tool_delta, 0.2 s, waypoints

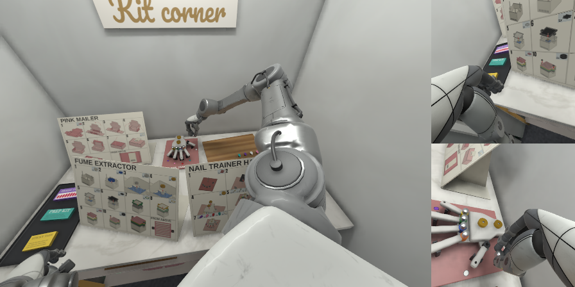R -138 550 710, 1 100 0, -88 1 48, 5, tips 17 38 134, 26 61 136, 6 58 135, -11 47 60. L -412 527 58, 0 100 0, 80 0 -61, 104, tips 9 10 133, 25 -112 135, 6 -113 135, -11 -113 131. Base. Head -53 41. Camera 659, 0 66 75, 100 0 0

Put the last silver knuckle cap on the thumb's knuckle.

R508528514500499505495t498512496i498492497m500496498r500500500 L500500500500500500500 E501500
